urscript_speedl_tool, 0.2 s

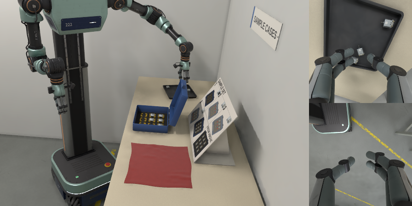R -435 718 1220, 0 100 0, 59 0 -81, 23, tips 0 -21 145, 12 20 147, -12 20 147. L 234 761 1758, 0 100 0, -39 0 92, 28, tips 0 23 145, 12 -22 146, -12 -22 147. Base. Camera 845, 3 47 88, 100 -5 0

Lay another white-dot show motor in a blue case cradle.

speedl(in_tool([0.000, 0.000, 0.000, 0.00, 0.00, 0.00]), a=5) # right
rq_move(208) # right
set_thumb([0.000, 0.000, 0.000]) # right
set_index([0.000, 0.000, 0.000]) # right
set_middle([0.000, 0.000, 0.000]) # right
speedl(in_tool([-0.151, 0.123, 0.043, 0.00, 0.01, -0.19]), a=5) # left
rq_move(199) # left
set_thumb([0.000, 0.000, 0.000]) # left
set_index([0.000, 0.000, 0.000]) # left
set_middle([0.000, 0.000, 0.000]) # left
set_base([0.000, 0.000, 0.00])
